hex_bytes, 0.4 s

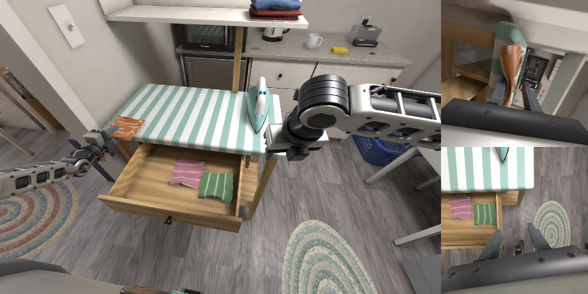R 156 337 270, 4 95 30, 100 -5 3, 54. L -429 473 496, 13 21 97, 3 -98 21, 33. Base. Head 9 49. Camera 1355, 0 75 66, 100 0 0

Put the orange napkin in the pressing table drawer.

80080080080080080081880378E8008227E2802F78800800800800800
